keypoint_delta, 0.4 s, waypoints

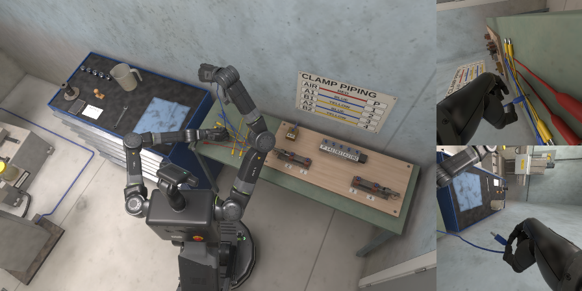R -215 1083 941, 5 64 76, -100 0 7, 0, tips 18 38 107, 19 52 109, 7 45 62, -10 43 56, -22 42 51. L -223 1559 919, 48 49 73, -83 -3 56, 11, tips 17 -28 107, 18 -66 107, 6 -44 75, -10 -40 66, -21 -39 60. Base. Camera 1594, -15 87 46, 99 16 0

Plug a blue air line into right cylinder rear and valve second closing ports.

R500500500504500500495500500t501512493i502489493m500500501r500499501l500500500 L502500500496500503503501498t500500499i500500500m500500500r499500500l500500500
